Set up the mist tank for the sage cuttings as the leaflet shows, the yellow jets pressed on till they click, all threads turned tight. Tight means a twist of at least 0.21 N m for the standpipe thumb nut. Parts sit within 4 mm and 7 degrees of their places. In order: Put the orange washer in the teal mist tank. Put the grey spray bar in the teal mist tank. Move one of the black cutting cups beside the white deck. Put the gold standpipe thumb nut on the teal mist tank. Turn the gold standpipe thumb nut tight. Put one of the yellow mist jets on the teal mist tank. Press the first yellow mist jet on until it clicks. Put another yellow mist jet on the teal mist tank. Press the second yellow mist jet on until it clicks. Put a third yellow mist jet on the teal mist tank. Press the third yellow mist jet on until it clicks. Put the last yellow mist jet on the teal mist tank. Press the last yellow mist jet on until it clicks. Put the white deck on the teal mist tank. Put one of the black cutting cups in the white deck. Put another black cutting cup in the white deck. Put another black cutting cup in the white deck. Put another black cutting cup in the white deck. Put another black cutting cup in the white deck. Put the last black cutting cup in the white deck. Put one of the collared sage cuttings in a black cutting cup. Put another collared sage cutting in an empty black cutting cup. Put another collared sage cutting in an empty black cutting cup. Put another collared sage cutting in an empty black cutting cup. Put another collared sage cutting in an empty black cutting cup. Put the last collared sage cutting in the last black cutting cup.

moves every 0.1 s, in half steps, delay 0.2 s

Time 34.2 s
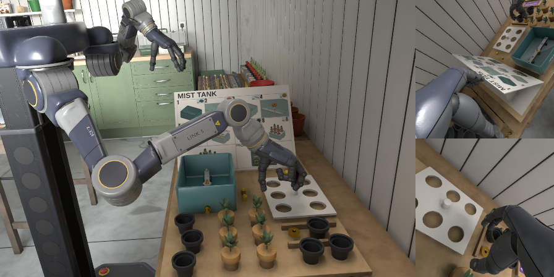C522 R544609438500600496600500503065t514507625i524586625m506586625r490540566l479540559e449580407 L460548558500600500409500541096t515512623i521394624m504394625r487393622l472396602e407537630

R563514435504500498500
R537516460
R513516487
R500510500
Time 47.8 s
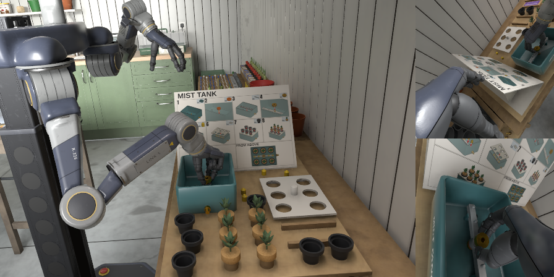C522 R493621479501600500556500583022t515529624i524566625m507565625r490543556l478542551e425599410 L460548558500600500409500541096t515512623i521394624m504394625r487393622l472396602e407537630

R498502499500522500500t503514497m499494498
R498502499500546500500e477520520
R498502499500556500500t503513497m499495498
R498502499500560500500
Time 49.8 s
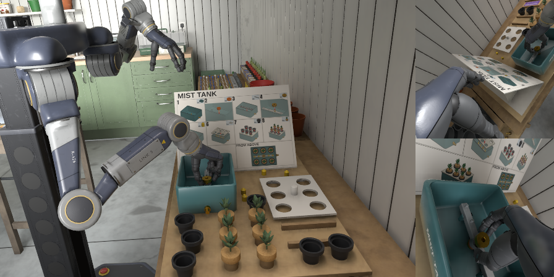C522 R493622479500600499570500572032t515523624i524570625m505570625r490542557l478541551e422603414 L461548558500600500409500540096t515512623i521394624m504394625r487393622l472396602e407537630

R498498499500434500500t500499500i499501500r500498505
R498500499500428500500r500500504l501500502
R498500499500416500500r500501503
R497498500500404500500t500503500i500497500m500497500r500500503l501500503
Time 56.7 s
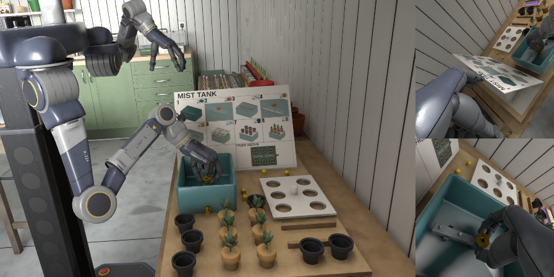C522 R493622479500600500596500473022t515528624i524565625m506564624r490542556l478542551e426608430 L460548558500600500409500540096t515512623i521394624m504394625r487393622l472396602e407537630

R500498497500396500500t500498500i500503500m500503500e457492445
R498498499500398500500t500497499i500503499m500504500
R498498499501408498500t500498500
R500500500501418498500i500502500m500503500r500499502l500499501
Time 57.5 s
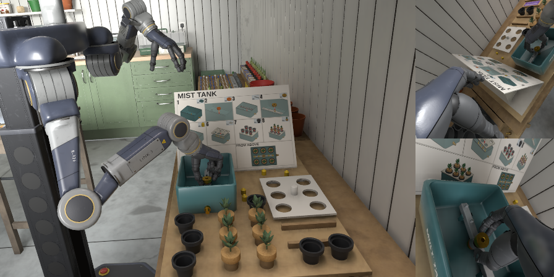C522 R494622479501600499570500572032t515524624i524570625m506570624r490541558l478540552e423600411 L461548558500600500409500541096t515512623i521394624m504394625r487393622l472396602e407537630

R498500499500432500500t500499500r500500502l500500503
R498498499500422500500r500500502
R498498499500408500500r500500502l500500503
R497500500500400500500t500505500i500496500m500495500r500500503
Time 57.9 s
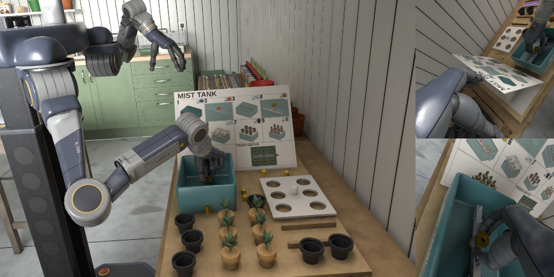C522 R493622479500600499528501596034t515523624i524571625m507571625r490540562l478539556e433592405 L460548558500600500409500541096t515512623i521394624m504394625r487393622l472396602e407537630

R497498500500396500500t500505500
R499496502502418501500t500505500i500496500m500495500l501500501e570456531
R499498502502462501500t500504500i500496500m500499500
R497500497t500503499i500499500m500498499l501500500
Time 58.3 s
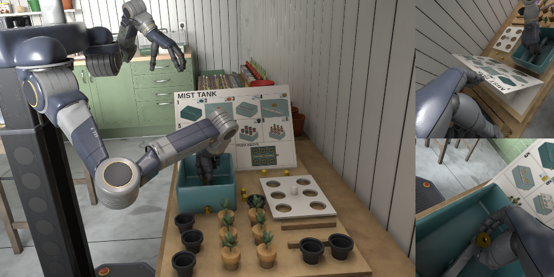C522 R493622479501600499456501590028t515526624i524568625m506568626r490540566l478539559e450582409 L461548558500600500409500541096t515512623i521394624m504394625r487393622l472396602e407537630

Rt500507498i499497499m500496498r500500497l500500498
Rt501508498m500495498l501500497
R498500499498524499500t501508498i499496499r500500497
R498500499498566499500t502509498i500495499m500495498r500500497l501500497
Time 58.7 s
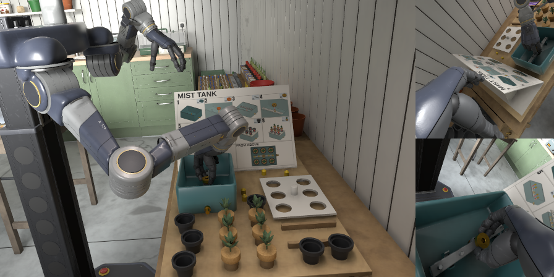C522 R493622479500600500441500581024t515528624i524567625m506567625r490540566l479539559e455579411 L460548558500600500409500541096t515512623i521394624m504394625r487393622l472396602e407537630

R497500497501596498500t502508498i500496499r500500497e418546465
R497500497501602498500r500500497l500500498
R497500497501594498500r500500497l500500498
R498500499501584498500t502508498i499495499l500500498
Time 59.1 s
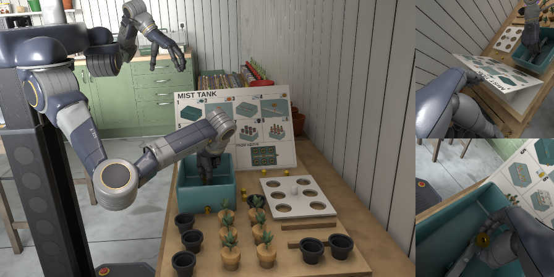C522 R493622479500600499480501598023t515529624i524567625m507566625r490540561l479539555e444585406 L461548558500600500409500541096t515512623i521394624m504394625r487393622l472396602e407537630

R498498499500574500500t502510497m499494498r500501497l500501498
R498498499500564500500t502508498m499495499l500501498e460528514
R498498499501560498500t502509498i499494499m500494499
R498498499501562498500r500501499l500501499
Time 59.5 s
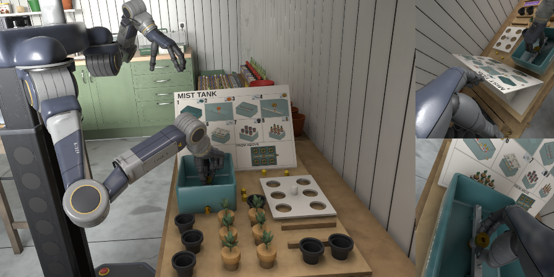C522 R493622479501600500544500590022t515529624i524567625m506566625r490540558l479540553e429594406 L460548558500600500409500541096t515512623i521394624m504394625r487393622l472396602e407537630

R498500499500568500500t501510497i499493498
R500500500500576500500
R500500500500586500500t501508498i499495498m500496498r499501499l500501499e494532559
R498498499500596500500t502510498i499496499
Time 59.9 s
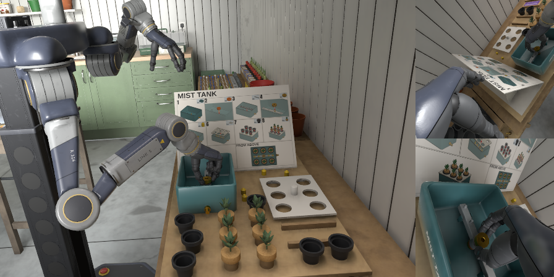C522 R493622479501600500581499559022t515529624i524566625m506565625r490541557l478541551e421602413 L460548558500600500409500541096t515512623i521394624m504394625r487393622l472396602e407537630

R500498497500602500500t502512497i499495499m500496498r499502499
R500500497500606500500t503513497m499495498r500501500e563500556
R500498497498560499500t501507498i500497499m500497499
R501498498498474499500t499500500i500500499m500500501r500499500
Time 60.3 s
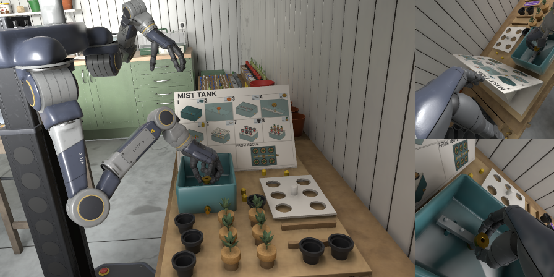C522 R493622479500600501600500493022t515528624i524566625m507565625r490542556l478542551e422608427 L460548558500600500409500541096t515512623i521394624m504394625r487393622l472396602e407537630

R500500497499414502500t500498500i500502500m500502500e449500459
R500498497500396500500t500498500i500503500m500504500
R498498499500398500500t500497500i500504501m500504500e484478433
R498500499500408500500i500502500
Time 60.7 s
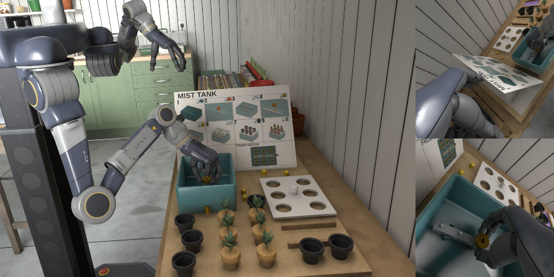C522 R493622479500600500600500497025t515527624i524567625m506565625r490542556l478542550e422608426 L461548558500600500409500541096t515512623i521394624m504394625r487393622l472396602e407537630

R498500499500418500500m500503500r500500502l500499501
R498498499501428498500t500499500r500499504l500498503
R498498499501436498500t500499500i500501500l501497504
R498498499500440500500r500499506l501499505
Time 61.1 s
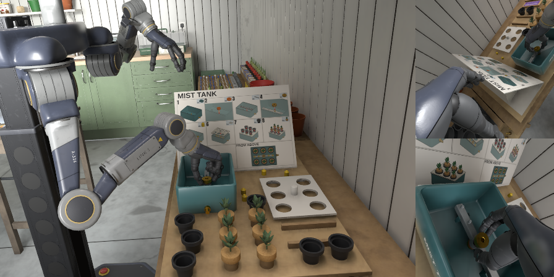C522 R493622479500600499578500563031t514524624i524570625m506569625r490542556l478542551e422601413 L461548558500600500409500540096t515512623i521394624m504394625r487393622l472396602e407537630

R498500499500438500500
R498500499502432501500t501499500r500500504l500500502
R498498499500422500500r500500502l500500502
R497498500500410500500r500500502e578448501
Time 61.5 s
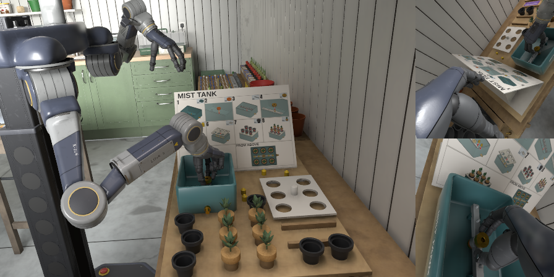C522 R493622479501600499540500592033t514523624i524571625m506571625r490541563l478539556e430594406 L460548558500600500409500541096t515512623i521394624m504394625r487393622l472396602e407537630

R497500500500400500500t500504500i500496500m500495500r500500502l501500503
R500498500500396500500l501500502
R499498502500420500500i500496500m500495500
R497498500500462500500t500503500i500496500m500501500
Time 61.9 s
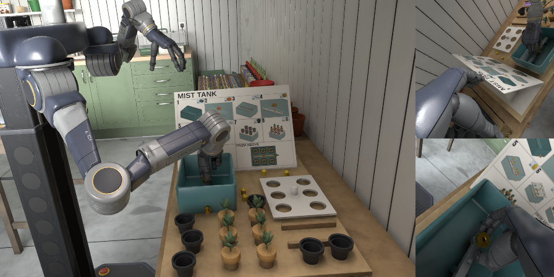C522 R493622478501600500474501597032t515523624i524570625m506570625r490541565l478539559e446583406 L461548558500600500409500541096t515512623i521394624m504394625r487393622l472396602e407537630

R497498497500490500500t500503500i500501500
Rt500501500i499500500m500499500
Rt501505499i499497499m500495499r500500498l500500499
Rt501510497i499494499m500492498r500500497l500500497
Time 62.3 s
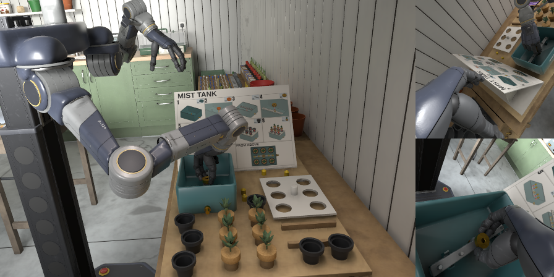C522 R493622479500600500441500581026t515527624i524567625m506568625r490541566l479539560e454579411 L461548559500600500409500541096t515512623i521394624m504394625r487393622l472396602e407537630

Rl501500497
R498502499t501510498i500494499m500493498r500500497
Rt501510498r500500497l501501498
Rl500500498
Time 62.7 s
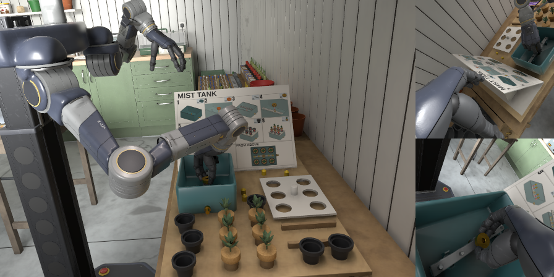C522 R493622479500600500441500581023t515529624i523566625m506566625r490540563l479539557e454579411 L461548558500600500409500541096t515512623i521394624m504394625r487393622l472396602e407537630

Rt501512497m499493498r500500497l500500498
Ri499494498l500500498
R500502497500508500500r500501497l500501498
R500502497500544500500l500501498e466518475
R497502497500584500500
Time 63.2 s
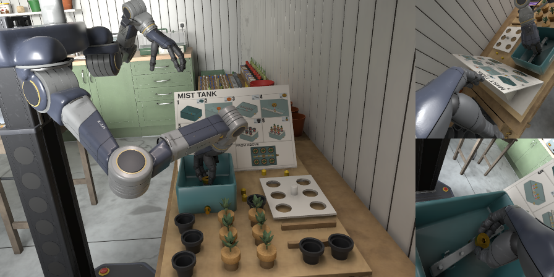C522 R493622479500600500441500581022t515529624i524566625m506566625r490540560l479540554e454579411 L460548558500600500409500541096t515512623i521394624m504394625r487393622l472396602e407537630

R497502497501602498500t502512497r500501498l500501498
R498502499501602498500e412546478
R500500497500592500500
R500500497500580500500r499501499
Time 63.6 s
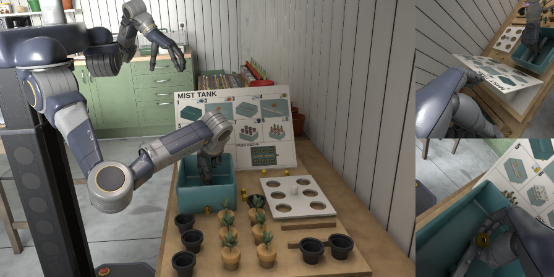C522 R493622479501600500489500599022t514529624i524566625m506565625r490541557l478541552e442586405 L460548558500600500409500541096t515512623i521394624m504394625r487393622l472396602e407537630

R498500499501568498500
R498500499501562498500
R500500497501562498500
R501500498500564500500t501509498i499494499
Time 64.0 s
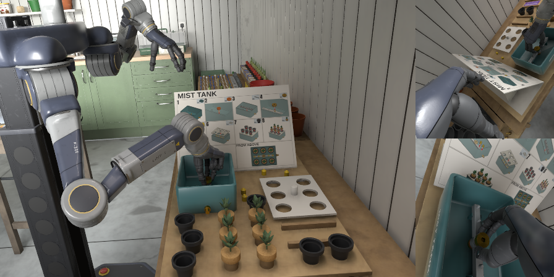C522 R493622479500600499543500590022t515529624i524566625m506565625r490542556l478542551e428594405 L460548558500600500409500541096t515512623i521394624m504394625r487393622l472396602e407537630

R501500498500570500500t500508498i499495499m501495498
R501500498500580500500e485536554
R500502497500592500500t500511497i499495499
R500500497498602499500t501512497i499494499m500495498
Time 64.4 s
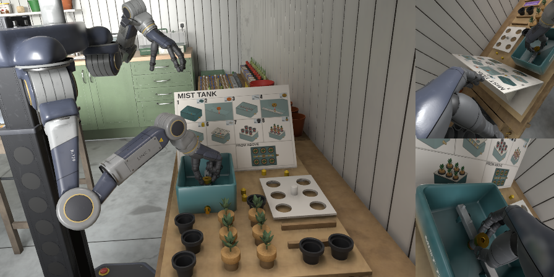C522 R493622479500600500584500554022t516528624i524566625m506565625r489543556l478542551e421602413 L460548558500600500409500541096t515512623i521394624m504394625r487393622l472396602e407537630

R500500497498606499500t501513497m499494498e548510562
R500500497498592499500t501510498i499496499m499495499
R501500496498518499500t500503499i500499499m500498499
R501502496500438500500t500499500i500501500m501501500e458502469
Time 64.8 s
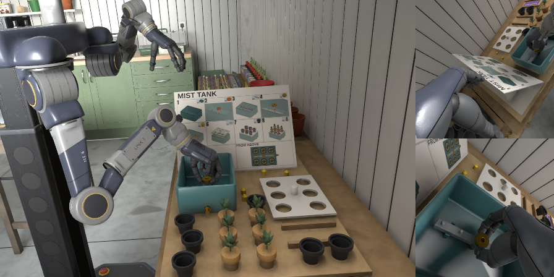C522 R493622479500600500598500482022t515528624i524566625m507565625r489543556l478542551e425607428 L460548558500600500409500540096t515512623i521394624m504394625r487393622l472396602e407537630

R500500497500400500500t500499500i500503500m501503500
R498498499501394498500t500498500i500504500m500505500e470482432
R498498499501402498500t500497500i500504500m500505500
R498498499501412498500t499497500i500502500
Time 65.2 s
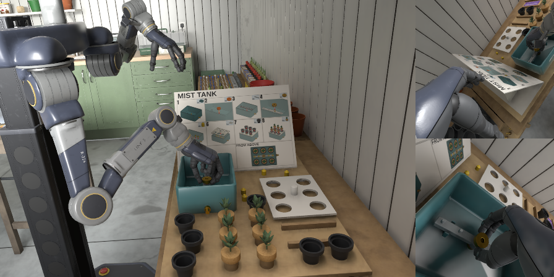C522 R493622479500600499600500507026t516526624i524568625m507566625r489543556l478542551e421607424 L460548558500600500409500541096t515512623i521394624m504394625r487393622l472396602e407537630

R499498502501422498500m500503500r500500503l500499503
R498498499501432498500r500499504
R498498499500438500500r500498507l501498506
R498498499502440501500i500501500
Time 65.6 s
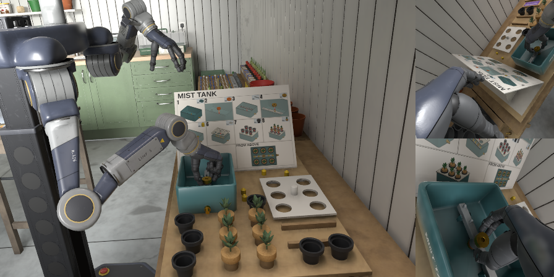C522 R493622479501600499574500567033t515523624i524571625m507571625r490542557l478541551e423600410 L461548558500600500409500541096t515512623i521394624m504394625r487393622l472396602e407537630

R498500499502434501500r500501503l500500503
R498498499500428500500r500500502l500500502
R498498499500416500500r500500502
R498500499500404500500t500504500i500497500m500496500r500499502l501499502
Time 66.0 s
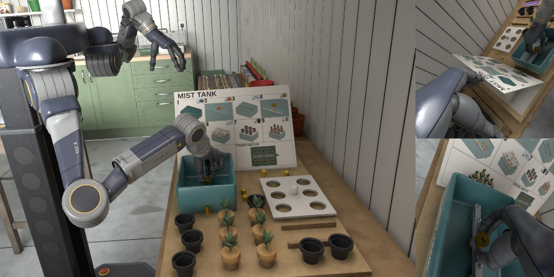C522 R493622478500600500534500594034t515523624i524571625m507572625r490541563l478539557e432592404 L460548558500600500409500541096t515512623i521394624m504394625r487393622l472396602e407537630

R499498502500398500500t500505500i500496500m500495500e587446526
R499498502501402498500t500505500i500496500m500495500
R498498499501440498500t500504500i500496500m500495500
R497498500500480500500t500500499i499500500m500499500
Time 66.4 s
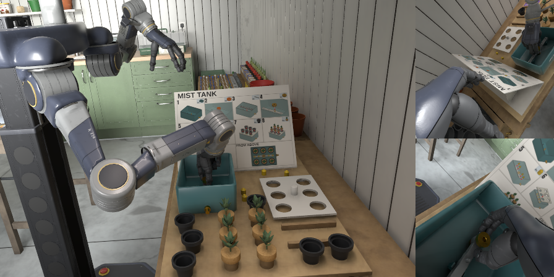C522 R493622478500600499465501594029t515526624i524569625m507569625r490540565l479539559e448582407 L461548558500600500409500541096t515512623i521394624m504394625r487393622l472396602e407537630

R497498497t500505499i499498500m500498499l500501499
Rt501511497i499496499m499496498r500500497l501500498
Rt501514496i500494498m499494497l501500497
Rr500500497l501501497
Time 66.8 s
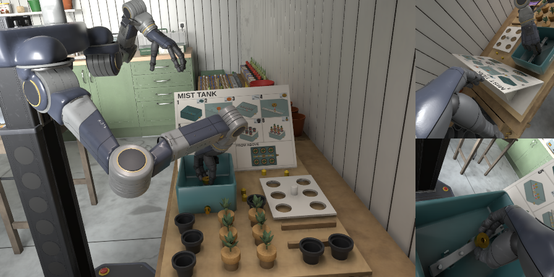C522 R494622479501600500441501581025t515527624i524568625m507567626r490540566l479539560e455578410 L461548558500600500409500541096t515512623i521394624m504394625r487393622l472396602e407537630

Ri499493498m500493498r500500497l501501497
R494498501t501508498i499495499m500495499
R496498502500524500500r500500497l500500498
R496498502500566500500l500500498e449528467
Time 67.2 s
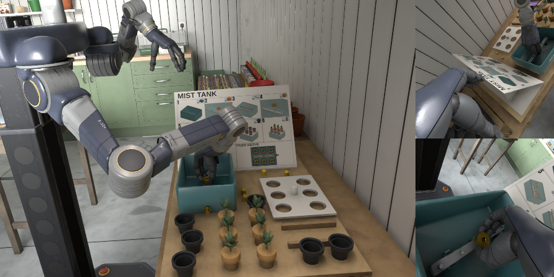C522 R494622479501600500441501581022t515530624i524567625m506566625r490540562l479540556e455578410 L461548558500600500409500541096t515512623i521394624m504394625r487393622l472396602e407537630

R496498499501594498500t502512497r500501497l500500498
R496498499503602500500t502510498m500497499l500501498
R497498500503596500500t503511498m500495498r500501498e423542484
R497498500500584500500t503512497i499495499r500501498l500501499
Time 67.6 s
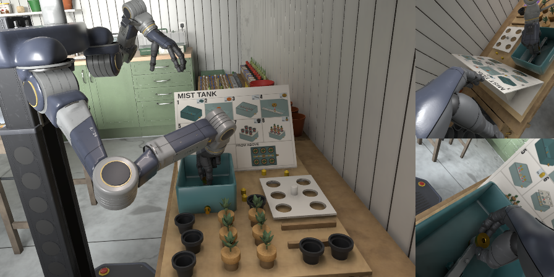C522 R493622479501600499480501598022t514529624i523566625m506565625r490540559l479540553e445584405 L461548558500600500409500541096t515512623i521394624m504394625r487393622l472396602e407537630

R499498502500574500500t504513497i499494499m500494498l500501499
R499498502501566498500r500501499
R499498502501560498500r500501499
R499498502500560500500
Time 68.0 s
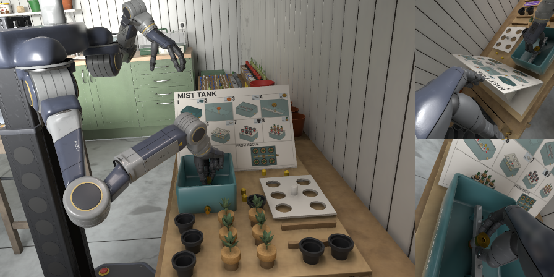C522 R493622479500600500544500590022t514529624i523566625m506566625r490542556l478541551e430592404 L460548558500600500409500541096t515512623i521394624m504394625r487393622l472396602e407537630

R499498502500568500500
R499498502498576499500
R499498502498586499500
R500498500500598500500
